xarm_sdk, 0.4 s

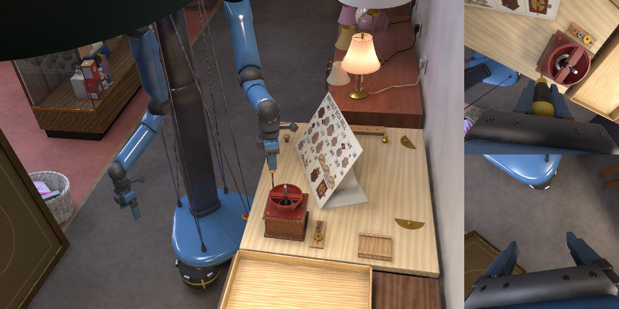R 131 -449 726, 0 0 -100, 98 22 0, 94. L 591 -6 1052, 0 0 -100, 89 -47 0, 30. Base. Camera 1663 -729 2111, -70 37 -61, 53 84 -10
right.set_servo_cartesian([131.1, -448.9, 726.2, 180.0, 0.2, 102.7])
right.set_gripper_position(850)
left.set_servo_cartesian([591.3, -6.4, 1051.9, 180.0, -0.1, 62.3])
left.set_gripper_position(272)
base.move(0.0, 0.0, 0.0)

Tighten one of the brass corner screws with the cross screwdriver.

right.set_servo_cartesian([131.5, -448.9, 726.1, 180.0, 0.2, 102.7])
left.set_servo_cartesian([592.0, -6.8, 1050.3, 180.2, -0.1, 19.8])
left.set_gripper_position(0)
base.move(-0.3, 0.0, 0.0)
